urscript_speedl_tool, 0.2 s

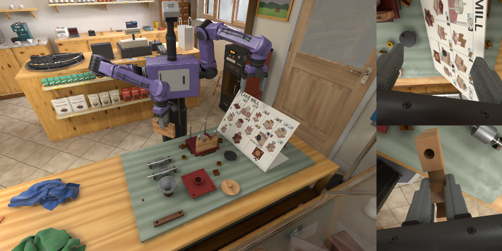R -137 609 842, -1 100 0, -44 -1 -90, 20. L 326 437 913, 0 100 0, 98 0 18, 94. Base. Camera 816, 0 59 81, 100 1 0

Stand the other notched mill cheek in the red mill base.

speedl(in_tool([0.147, -0.145, -0.087, 0.02, 0.00, -0.92]), a=5) # right
rq_move(255) # right
speedl(in_tool([0.000, 0.000, 0.000, 0.00, 0.00, 0.00]), a=5) # left
rq_move(0) # left
set_base([0.000, 0.000, 0.00])
